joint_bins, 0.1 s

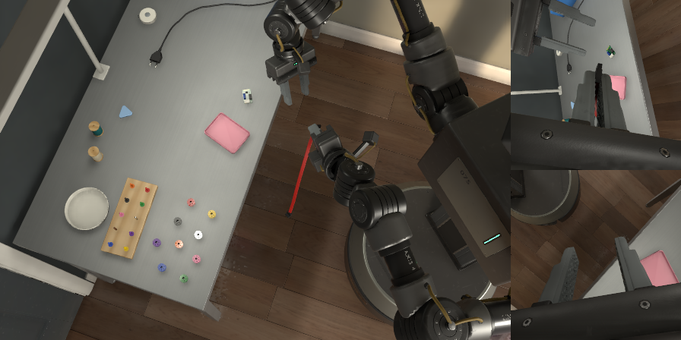R joints 4 122 11 115 -65 55 35, 359 -428 251, 3 43 -90, 98 15 11, 41. L joints 113 -10 -80 88 -40 10 -150, 379 -303 305, -8 -82 -57, -11 57 -81, 5. Torso joints 591. Camera 691 89 1472, -12 -30 -95, -90 44 -2

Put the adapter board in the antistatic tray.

125 130 120 125 131 122 87 95 126 127 132 127 122 127 149 1 128
